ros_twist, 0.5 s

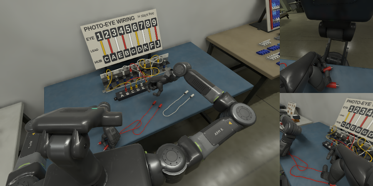R 434 -269 164, -27 38 -88, 82 57 0, 10, tips 18 29 106, 18 65 107, 6 43 74, -10 41 66, -21 39 60. L 258 30 0, -19 45 -87, 77 62 15, 2, tips 19 -34 106, 18 -57 107, 7 -44 66, -10 -41 58, -21 -40 53. Base. Camera -99 -124 785, 67 -10 -74, -21 -98 -6

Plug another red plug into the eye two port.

right_twist: {linear: {x: 0.000, y: 0.000, z: 0.000}, angular: {x: 0.00, y: 0.00, z: 0.00}}
right_gripper: {position: 0.010}
right_thumb: {thumb_x: 0.000, thumb_y: 0.000, thumb_z: 0.000}
right_index: {index_x: 0.000, index_y: 0.000, index_z: 0.000}
right_middle: {middle_x: 0.000, middle_y: 0.000, middle_z: 0.000}
right_ring: {ring_x: 0.000, ring_y: 0.000, ring_z: 0.000}
right_little: {little_x: 0.000, little_y: 0.000, little_z: 0.000}
left_twist: {linear: {x: -0.018, y: -0.014, z: 0.075}, angular: {x: 0.00, y: 0.00, z: 0.00}}
left_gripper: {position: 0.000}
left_thumb: {thumb_x: -0.002, thumb_y: 0.021, thumb_z: 0.015}
left_index: {index_x: -0.004, index_y: -0.020, index_z: 0.016}
left_middle: {middle_x: 0.000, middle_y: -0.002, middle_z: -0.009}
left_ring: {ring_x: -0.002, ring_y: -0.003, ring_z: -0.004}
left_little: {little_x: -0.001, little_y: -0.002, little_z: -0.003}
cmd_vel: {linear: {x: 0.000, y: 0.000}, angular: {z: 0.000}}
